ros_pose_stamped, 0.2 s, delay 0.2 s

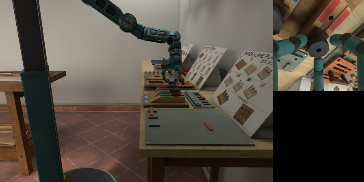R 582 -145 79, 6 26 -96, 23 93 27, 43, tips 0 -30 152, 26 15 153, -26 15 152. Base. Camera -27 -1055 321, 38 89 -26, 92 -39 -1
pose: {position: {x: 0.5823, y: -0.1450, z: 0.0793}, orientation: {x: 0.121, y: 0.983, z: 0.134, w: 0.015}}
gripper: {position: 0.0435}
thumb: {thumb_x: 0.0000, thumb_y: -0.0300, thumb_z: 0.1521}
index: {index_x: 0.0260, index_y: 0.0150, index_z: 0.1526}
middle: {middle_x: -0.0261, middle_y: 0.0151, middle_z: 0.1524}
base: {forward: 0.0000, left: 0.0000, turn_left: 0.000}

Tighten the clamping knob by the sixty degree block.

pose: {position: {x: 0.5824, y: -0.1444, z: 0.0786}, orientation: {x: -0.317, y: 0.939, z: 0.125, w: -0.043}}
gripper: {position: 0.0430}
thumb: {thumb_x: 0.0000, thumb_y: -0.0293, thumb_z: 0.1520}
index: {index_x: 0.0261, index_y: 0.0145, index_z: 0.1527}
middle: {middle_x: -0.0255, middle_y: 0.0146, middle_z: 0.1523}
